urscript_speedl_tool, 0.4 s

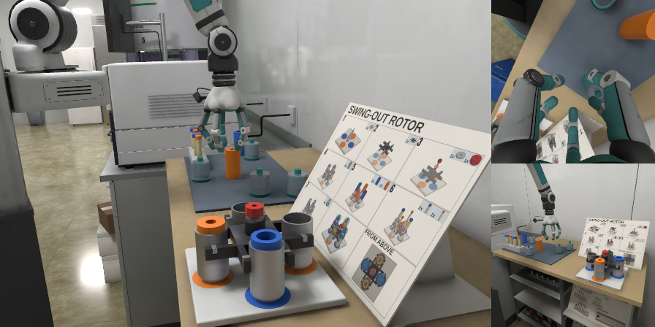R -54 220 986, 1 100 -2, 100 -1 -5, 55, tips 0 -35 146, 34 -11 147, 21 29 146, -21 29 146, -34 -11 146. Base. Camera 376, -1 27 96, 100 3 0

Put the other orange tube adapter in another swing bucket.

speedl(in_tool([0.241, -0.007, 0.007, 0.00, 0.00, 0.00]), a=5)
rq_move(165)
set_thumb([0.000, 0.000, 0.000])
set_index([0.000, 0.000, 0.000])
set_middle([0.000, 0.000, 0.000])
set_ring([0.000, 0.000, 0.000])
set_little([0.000, 0.000, 0.000])
set_base([0.000, 0.000, 0.000])
